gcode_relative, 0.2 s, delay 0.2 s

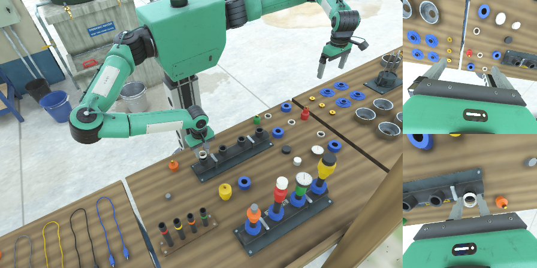R 431 -154 125, 0 0 -100, 0 -100 0, 35. L 489 454 320, 0 0 -100, 0 -100 0, 110. Base. Camera 1093 -414 983, -64 26 -72, 48 87 -11

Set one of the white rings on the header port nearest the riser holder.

T1 G91 G1 X-0.1 Y1.3 Z-10.1 A0.0 B0.0 C0.0 S31.8
